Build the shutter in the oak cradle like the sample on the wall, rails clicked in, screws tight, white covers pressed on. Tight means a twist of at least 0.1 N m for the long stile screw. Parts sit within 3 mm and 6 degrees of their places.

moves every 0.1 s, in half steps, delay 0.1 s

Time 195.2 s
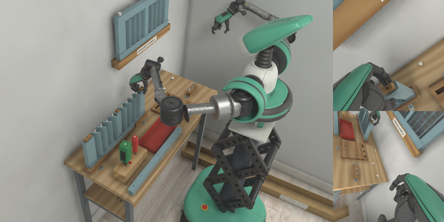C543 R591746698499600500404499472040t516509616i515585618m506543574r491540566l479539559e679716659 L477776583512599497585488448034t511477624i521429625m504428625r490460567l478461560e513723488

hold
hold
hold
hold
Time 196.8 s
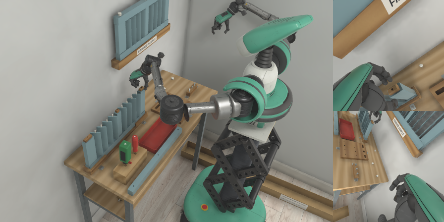C543 R591746698499600500404499472040t516509616i515585618m506543574r491540566l479539559e679716659 L477768582512599497585488449041t515481624i524425625m506425625r490460567l478461560e513721488

L510480455497500503500
L518492426497500505500
L523500406497500505500
L525512396495500505500e539496403
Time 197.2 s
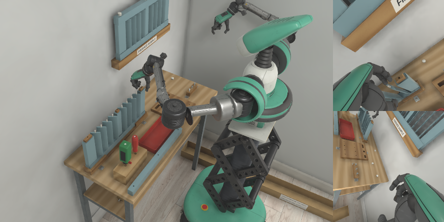C543 R591746698499600500404499472040t516509616i515585618m506543574r491540566l479539559e679716659 L479764571509599495585490449042t515482624i524425625m506424625r490460567l478461560e515719480

L527522397495500505500
L527534403495500505500
L526550410495500505500
L526562418495500505500
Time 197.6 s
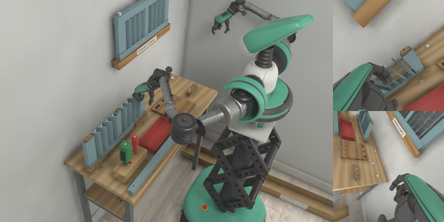C543 R591746697499600500404499472040t516509616i515585618m506543574r491540566l479539559e679715659 L485770550504600492586492449042t515482624i524425625m506424625r490460567l478461560e524719460

L527570424493500506500
L528572426493500506500
L527568424496498507500
L531566423496498507500
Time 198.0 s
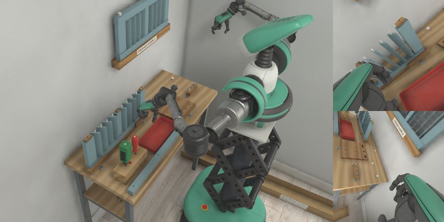C543 R591746698499600500404499472040t516509616i515585618m506543574r491540566l479539559e679715659 L490784534500599489586494449042t515482624i524425625m506424625r490460567l478461560e535721447

L533566422495500505500
L536566424495500505500
L536566424495500505500
L535566428495500505500e549490472
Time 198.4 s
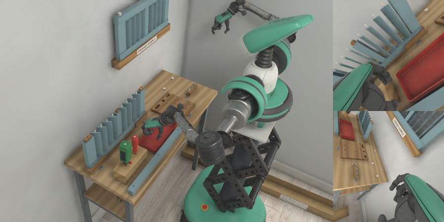C543 R591746697499600500404499472040t516509616i515585618m506543574r491540566l479539559e679715659 L497798518495599486587497450042t515482624i524425625m506424625r490460567l478461560e547719438

L532562435497500505500e541492480
L524550453497500505500e526500488
L512532474497500505500e507496496
L506520490e496500501
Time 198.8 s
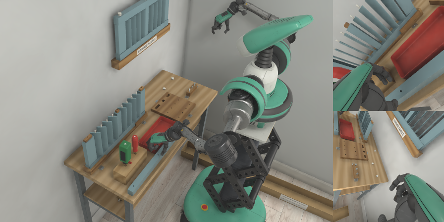C543 R591746697499600500404499472040t516509616i515585618m506543574r491540566l479539559e679716659 L503809506492598483587499450042t515482624i524425625m506424625r490460567l478461560e556717433

L501512498e496504501
Le498504500
hold
hold
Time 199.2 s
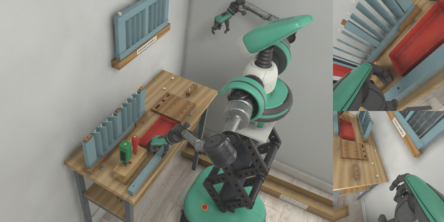C543 R591746698499600500404499472040t516509616i515585618m506543574r491540566l479539559e679716659 L503811505491598483587499450042t515482624i524425625m506424625r490460567l478461560e555718433

L500500500
L500502500
L499514504
L500526508500498500500
L502532508
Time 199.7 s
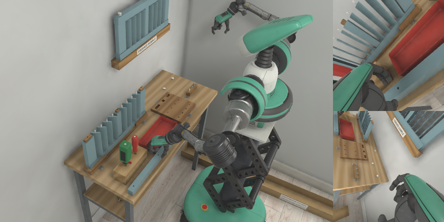C543 R591746697499600500404499472040t516509616i515585618m506543574r491540566l479539559e679715659 L503812505491598483587499450042t515482624i524425625m506424625r490460567l478461560e554718434

L501532504
L500530502
L500526500
L502514500
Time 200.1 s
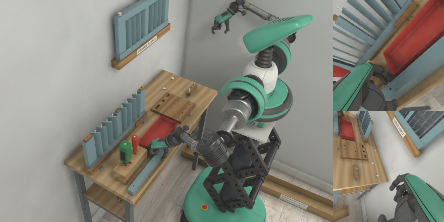C543 R591746698499600500404499472040t516509616i515585618m506543574r491540566l479539559e679715659 L503819506491598483587499451042t515482624i524425625m506424625r490460567l478461560e549721436

hold
L500500500
hold
Lt500497500i500502500m500502500
L500500500t500494500i500505500m500504500
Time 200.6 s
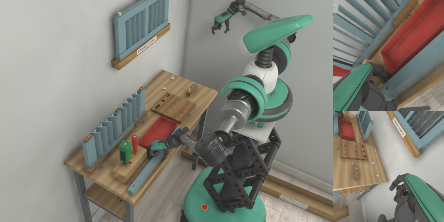C543 R591746698499600500404499472040t516509616i515585618m506543574r491540566l479539559e679715659 L503821506491598483587499451042t515481624i524425625m506424625r490460567l478461560e548721437

Lm500504500
Lt500496500i500505500m500504500
L500498500t500497500i500505500m500504500
Lt500497500i500505500m500504500
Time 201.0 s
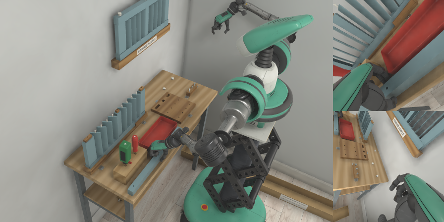C543 R591746698499600500404499472040t516509616i515585618m506543574r491540566l479539559e679715659 L503821506491598483587499451030t515475624i524431625m506430625r490460567l478461560e548721437

Lt500497500i500505500m500504500
Lt500499500i500499500m500504500
Lt500501500i500499500m500504500
Lt501494499i499504499m500502499r500500499l500500499
Lt501486497i499509498m500505498r500500497l501500497
L500496500t502480494i499510497m500507497
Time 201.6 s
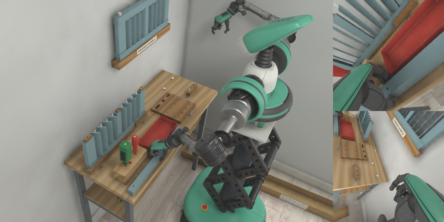C543 R591746698499600500404499472040t516509616i515585618m506543574r491540566l479539559e679715659 L503821506491598483587499451026t515475624i524434625m506434625r490460566l478461560e548721437

L500478500r500500497l501499497
L500454498i499510498m499508497r500500497
L495426487t501482495r500500497l500500498
L488408476i498511497r500500497l500500498
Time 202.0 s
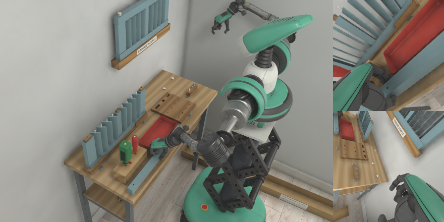C543 R590746697499600500404499472040t516509616i515585618m506543574r491540566l479539559e679715659 L503817506491598483587499451023t515472624i524434625m507434625r490460562l479460556e551720436

L481402463498500500500
L475406455r500499497l500499498
L467412446e568472484
L462416443i499510497r500499498l500499498
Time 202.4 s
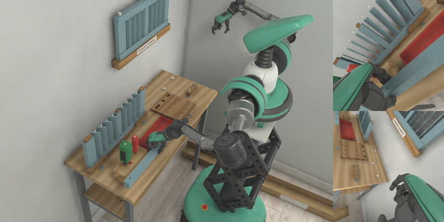C543 R591746697499600500404499472040t516509616i515585618m506543574r491540566l479539559e679715659 L499798499491598482587499451023t515472624i523435626m506434625r490460559l479460554e565712430

L458416444
L457414448r500499498l500499498
L456416461
L456416479e496500501
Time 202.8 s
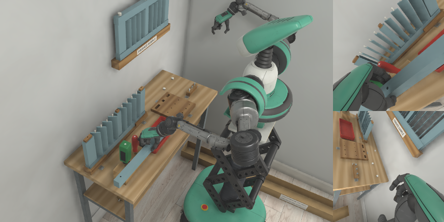C543 R591746697499600500404499472040t516509616i515585618m506543574r491540566l479539559e679716659 L491780488491598482587499451023t515472624i523435626m506434625r490459557l478458552e575707429

L458420506t502482495r499499500e476514502
L460428532
L458440557
L454452575500500500500
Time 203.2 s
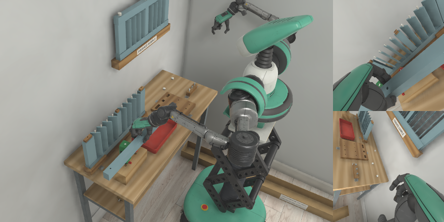C543 R591746697499600500404499472040t516509616i515585618m506543574r491540566l479539559e679716659 L482764488491598482587499451023t515472624i523435626m506434625r490458556l478458551e571708429

L446470585
L441486588
L439496588
L439500588
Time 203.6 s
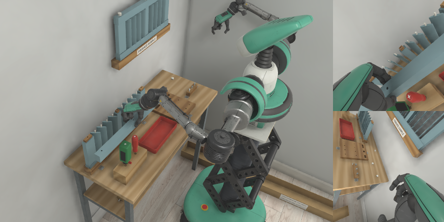C543 R591746697499600500404499472040t516509616i515585618m506543574r491540566l479539559e679716659 L471758505491598482587498451023t515472624i523435626m506434625r490457556l478458551e550714436

L439502588502500501500
L441504590
L444504587e431522576
L451506579e443514573
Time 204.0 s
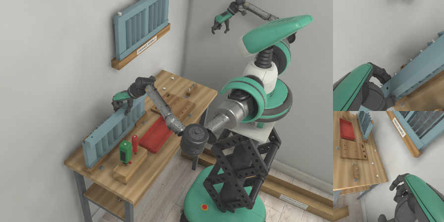C543 R590746697499600500404499472040t516509616i515585618m506543574r491540566l479539559e679716659 L458758523492598483587499451023t515472624i523435626m506434625r490457556l478458551e532722451

L464506556
L481510531
L492508510500502502500
L499506502
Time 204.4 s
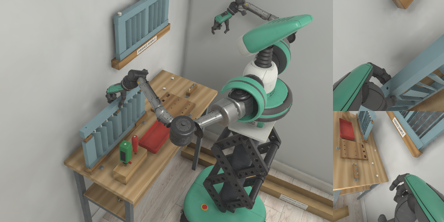C543 R590747698499600500404499472040t516509616i515585618m506543574r491540566l479539559e679715659 L450760536491598482587499451023t515472624i523435626m506434625r490457556l478458551e523725462

L500504498
hold
hold
hold
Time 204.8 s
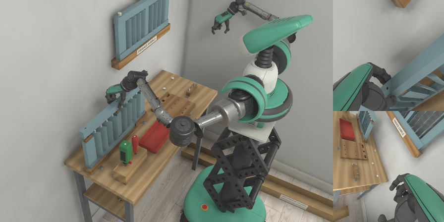C543 R591746697499600500404499472040t516509616i515585618m506543574r491540566l479539559e679715659 L450762536491598483586499450023t515473624i523435626m506434625r490457556l478458551e523725463

L500510502502498501500
L501520504506498501500
L502520501
L500510500
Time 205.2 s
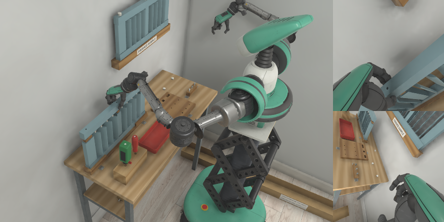C543 R591746698499600500404499472040t516509616i515585618m506543574r491540566l479539559e679715659 L450764537491598484587500451023t515473624i523435626m506434625r490457556l478458551e523726462

L500508500
L500510502
L502512501
L502514500
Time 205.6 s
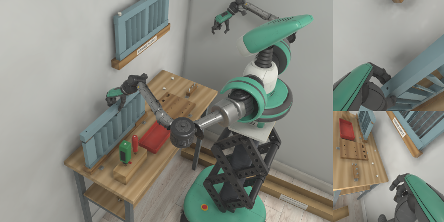C543 R591746698499600500404499472040t516509616i515585618m506543574r491540566l479539559e679715659 L450767537491599485587501451023t515473624i523435626m506434625r490457556l478458551e523726462

L500514498
L500512500
hold
hold
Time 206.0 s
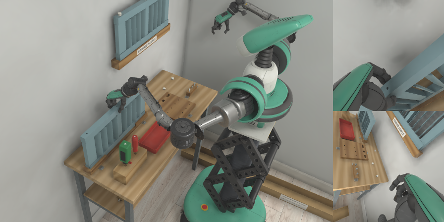C543 R591746698499600500404499472040t516509616i515585618m506543574r491540566l479539559e679715659 L450770537491598485587501451023t515473624i523435626m506434625r490457556l478458551e524727462

Lt502486497i499508498m500506498
Lt501495499i500503499m500502499
Lt500501500i500499500m500499500
Lt500501500i500499500
Lt500502500i500498500m500498500
Lt500502500i500498500m500498500
Lt500505500i500494500m500494500r500501501l500501501
L500494498i500494500m500495500r500501504
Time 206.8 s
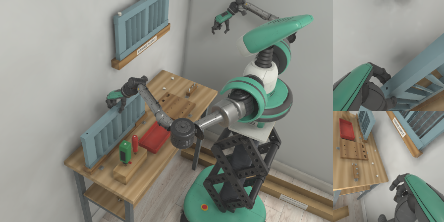C543 R591746698499600500404499472040t516509616i515585618m506543574r491540566l479539559e679715659 L450770537491598485587501451028t514476624i524432626m506432625r490457556l478458551e524727462

L500476498l501502505
L502458500t501501500r500501507l501501503
L505454505l501501506
L513458511r500501504
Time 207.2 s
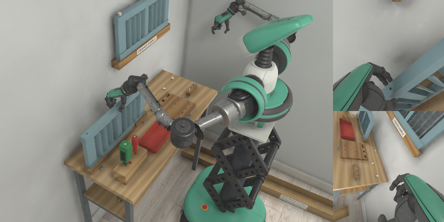C543 R591746698499600500404499472040t516509616i515585618m506543574r491540566l479539559e679715659 L450766537491599485587501451038t515480624i524426626m506427625r490459561l478460555e524726462

L534472529502500500500r500500502
L557482548l500500502
L575490565503500497500r500500501e490498517
L580494572e485498524
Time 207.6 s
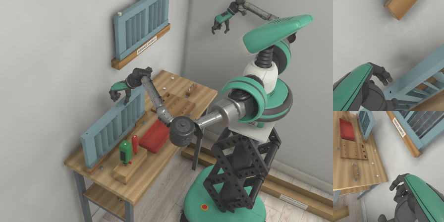C543 R591746697499600500404499472040t516509616i515585618m506543574r491540566l479539559e679715659 L457760543491599486587501451038t515480624i524426626m506427625r490460566l479461559e523726463

L583498575501500498500
L583502575501500498500
L583508575503500497500
L583516575503500497500
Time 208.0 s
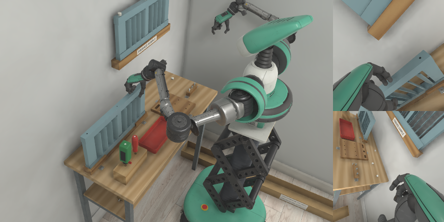C543 R591746698499600500404499472040t516509616i515585618m506543574r491540566l479539559e679716659 L474759558492599488587501451038t515480624i524426626m506427625r490460566l478461560e519726469

L581522573503502497500
L579528574e483514559
L577532574503500497500
L575538573503500497500
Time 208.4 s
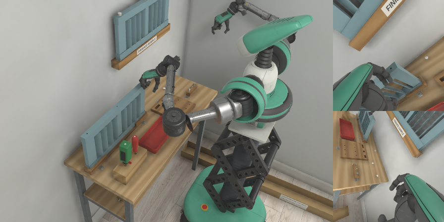C543 R591746697499600500404499472040t516509616i515585618m506543574r491540566l479539559e679716659 L491763573493599490587501450038t515480624i524426626m506427625r490460566l478461560e516730481

L573544573503500497500
L571544574503500497500
L569546574e500522580
L567546577503502497500
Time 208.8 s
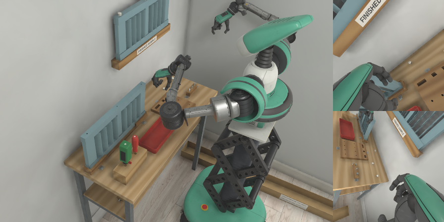C543 R591746698499600500404499472040t516509616i515585618m506543574r491540566l479539559e679715659 L506772588495600492587501450038t515480624i524426626m506427625r490460566l478461560e514735496

L565544577
L565546577503500497500
L563546578503500497500
L563548578505500497500e529524579
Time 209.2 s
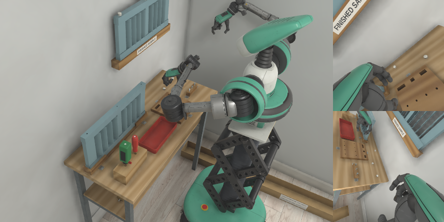C543 R591746698499600500404499472040t516509616i515585618m506543574r491540566l479539559e679716659 L521781604497600494587500450038t515480624i524426626m506427625r490460566l478461560e517741514

L563550578e534522576
L563550576504500499500e540522575
L563552576504502499500e548522573
L562554574503502497500e551522570
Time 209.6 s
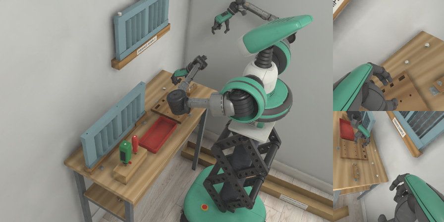C543 R591746698499600500404499472040t516509616i515585618m506543574r491540566l479539559e679716659 L534792621498600496587500450038t515480624i524426626m506427625r490460566l478461560e524746530

L560554570503500497500
L556554565504500499500
L540542546504500499500
L522530526504500499500
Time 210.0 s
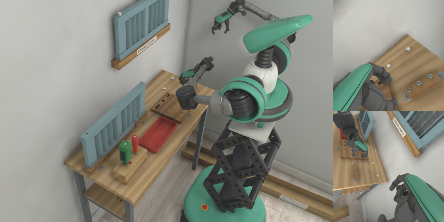C543 R591746698499600500404499472040t516509616i515585618m506543574r491540566l479539559e679716659 L547803636500600498586499450038t515480624i524426626m506427625r490460566l478461560e536750544

L507520511
L502512501
hold
hold
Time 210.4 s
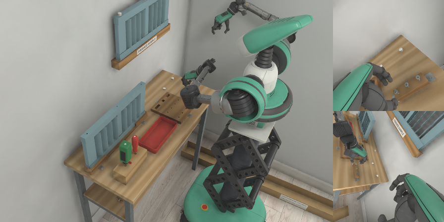C543 R591746698499600500404499472040t516509616i515585618m506543574r491540566l479539559e679716659 L550808639500600499586500450038t515480624i524426626m506427625r490460566l478461560e540752547

L498500500
hold
L500502500t500497500i500504500m500502500
L502510501500500498500t500495500i500506500m500504500
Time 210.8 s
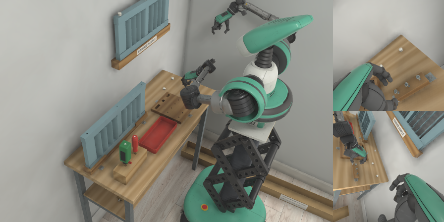C543 R591746698499600500404499472040t516509616i515585618m506543574r491540566l479539559e679716659 L550808639500600500586500450038t515480624i524426626m506427625r490460566l478461560e540752547

L503518503t500495500i500506500m500504500
L502524501500500498500t500496500i500505500m500504500
L500524500t499500500i500502500m500500501
L500522500t500497499i500503499m500501500r500500498l501500499
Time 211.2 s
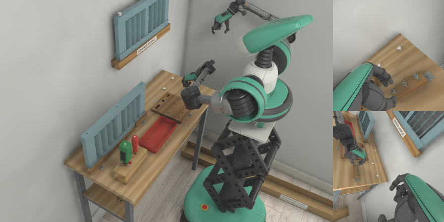C543 R591746698499600500404499472040t516509616i515585618m506543574r491540566l479539559e679716659 L550811640501600499586499450027t515474624i524433626m506431625r490460566l478461560e541754547

L500518500t500498500i500501500m500502500r501500500l501500500
L502510500t500498500i500502500r501500500
L500504500t500498500i500501500r500500499l500500498
Lt500499500m500501500r499500500l499500500
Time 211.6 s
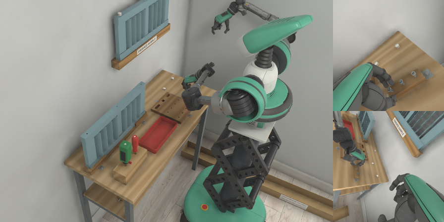C543 R591746698499600500404499472040t516509616i515585618m506543574r491540566l479539559e679716659 L550815640501600499586499450023t515472624i524435626m506433625r491460566l479461560e542755547

Li500499500m500501500l500500501
Lt500499500i500503500m500503500r500500501l500500501
Lt500496500i500505500m500505500
Li500505500m500505500
Lt500496500i500505500m500505500
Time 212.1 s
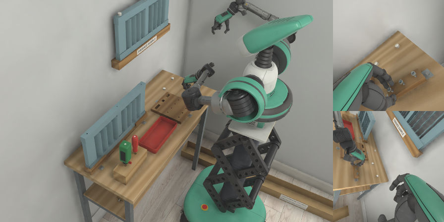C543 R591746698499600500404499472040t516509616i515585618m506543574r491540566l479539559e679716659 L550815640501600499586499449017t515470624i524439625m506437625r490460566l479461560e542755547

Lt500496500i500505500m500505500
Li500505500m500505500
Lt500496500i500506500m500505500
Lt499496500i500505500m500505500
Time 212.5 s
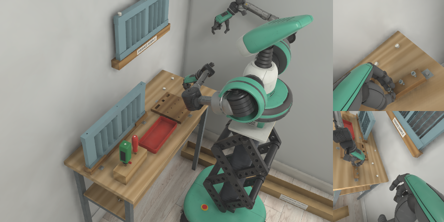C543 R591746698499600500404499472040t516509616i515585618m506543574r491540566l479539559e679716659 L550815640501600499586499450006t516465624i524445626m506443625r490460566l478461560e542755547

Lt499496500m500505500
hold
Lt501497499i499503499m500501499r500500499l500500499
Lr500500498l501500498
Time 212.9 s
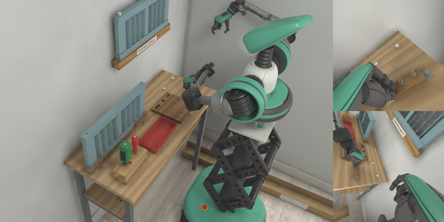C543 R591746698499600500404499472040t516509616i515585618m506543574r491540566l479539559e679716659 L550815640501600499586499450000t515462625i524449626m506448626r490460566l478461560e542755547

Lt501495499i499504499m500503499r500500497l501500497
Lt500496499m500503499
Lr500499498
hold
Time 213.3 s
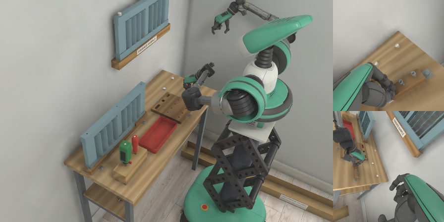C543 R591746698499600500404499472040t516509616i515585618m506543574r491540566l479539559e679716659 L550815640501600499586499450000t515461624i524451625m506448626r490460563l479461557e542755547

hold
L502476500e492486502
L501454498e486478503
L500442498i500501500l500499499
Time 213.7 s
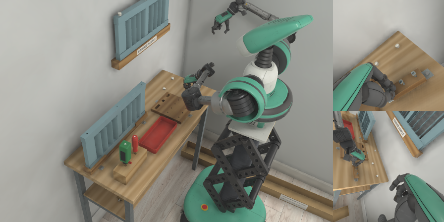C543 R591746698499600500404499472040t516509616i515585618m506543574r491540566l479539559e679716659 L550814640501600499586499450000t515462624i524451625m506448626r490459562l479461556e542754547

L494444493
L480440474500496500500
L462440453
L446442437500496500500e444482445
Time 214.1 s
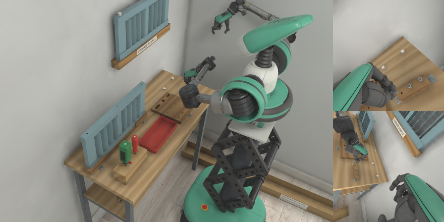C543 R591746698499600500404499472040t516509616i515585618m506543574r491540566l479539559e679715659 L549802638501600500587499450000t515461624i524451625m506448625r490459562l479460556e537750545

L437446424498496500500e441480434
L433452417498494500500e445482423
L433454415e452484417
L433456415500496500500e457482414
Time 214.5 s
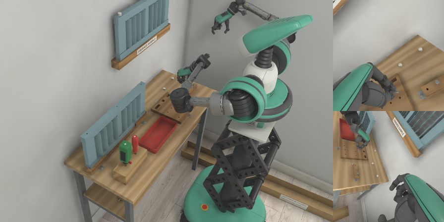C543 R591746698499600500404499472040t516509616i515585618m506543574r491540566l479539559e679716659 L536791623501600500588499453000t515461624i524451625m506448625r490459562l479460556e526747532

L433460415500496500500e463482412
L430462414498496500500e471480410
L430462414498496499500e477478409
L432462413500496498500e484476407
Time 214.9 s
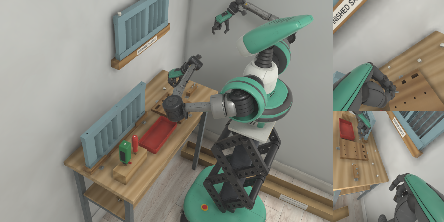C543 R591746698499600500404499472040t516509616i515585618m506543574r491540566l479539559e679716659 L522782606501600500590499456000t515461624i524451625m506448625r490459562l479460556e517743513

L434464413500496500500e490478406
L434464413498496500500e497476408
L434466413498496500500e503474409
L432466413500496500500e510472409
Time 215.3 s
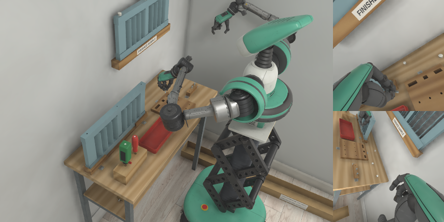C543 R591746698499600500404499472040t516509616i515585618m506543574r491540566l479539559e679716659 L508775588501600500591499458000t515461624i524451625m506448625r490459562l479460556e515738493

L432466413500496500500e516472412
L434466411498496500500e521472415
L434466411498496500500e525470422
L434470413500496500500
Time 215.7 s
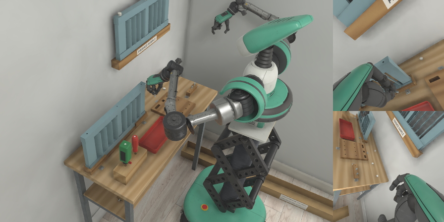C543 R591746698499600500404499472040t516509616i515585618m506543574r491540566l479539559e679715659 L494768569501600500592499461000t515461624i524451625m506448625r490459562l479460556e518732475

L432468413500496500500
L432470413500496500500
L430470412500496500500
L430472412500496500500
